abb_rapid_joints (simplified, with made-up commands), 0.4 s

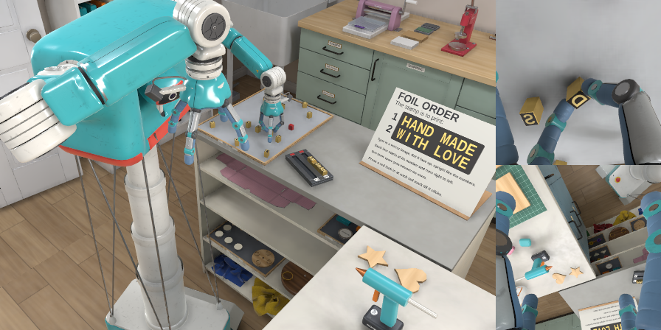R joints 98 78 -62 108 -63 107 147, 380 -300 524, 0 0 -100, 0 100 0, 126, tips 0 -73 123, 72 0 123, 0 72 123, -72 0 123. L joints -12 67 -22 106 -124 67 38, 247 491 32, 0 0 -100, 96 27 0, 15, tips 0 14 123, 96 0 109, 0 -15 124, -96 0 108. Torso joints 649. Base. Camera 699 -923 990, -29 74 -61, 93 36 1
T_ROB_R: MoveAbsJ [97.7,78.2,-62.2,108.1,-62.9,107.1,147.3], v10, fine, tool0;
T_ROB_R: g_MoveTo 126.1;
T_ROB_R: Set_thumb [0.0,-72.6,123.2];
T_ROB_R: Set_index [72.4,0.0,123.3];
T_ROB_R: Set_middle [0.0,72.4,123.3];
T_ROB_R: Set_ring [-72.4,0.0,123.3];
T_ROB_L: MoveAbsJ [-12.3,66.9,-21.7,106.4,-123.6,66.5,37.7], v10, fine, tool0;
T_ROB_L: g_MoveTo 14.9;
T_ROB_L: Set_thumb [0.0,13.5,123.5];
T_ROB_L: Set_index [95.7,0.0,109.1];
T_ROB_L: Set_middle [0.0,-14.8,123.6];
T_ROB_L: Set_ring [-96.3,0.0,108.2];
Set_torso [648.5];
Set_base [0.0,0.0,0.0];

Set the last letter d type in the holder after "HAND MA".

T_ROB_R: Set_ring [-72.3,0.0,123.3];
T_ROB_L: MoveAbsJ [-12.4,67.2,-21.4,107.0,-123.4,66.8,38.1], v10, fine, tool0;
T_ROB_L: g_MoveTo 0.0;
T_ROB_L: Set_thumb [0.0,11.2,122.2];
T_ROB_L: Set_index [91.3,0.0,112.1];
T_ROB_L: Set_middle [0.0,-10.0,121.1];
T_ROB_L: Set_ring [-91.1,0.0,112.5];
Set_base [0.0,0.1,0.0];
